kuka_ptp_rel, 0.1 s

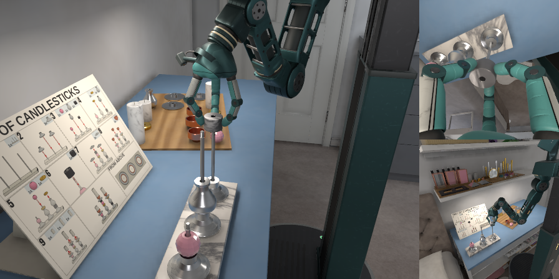R joints -62 15 129 -11 -102 -163, 275 339 980, -1 11 -99, -77 -64 -6, 34, tips 0 -30 152, 15 9 148, -24 14 152. Torso joints 698. Base. Camera 112 1040 1285, 21 -87 -45, -97 -24 1

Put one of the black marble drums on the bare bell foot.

PTP_REL {A1 0.80, A2 -2.05, A3 -0.27, A4 1.39, A5 3.29, A6 0.90}
GRIP(19.0)
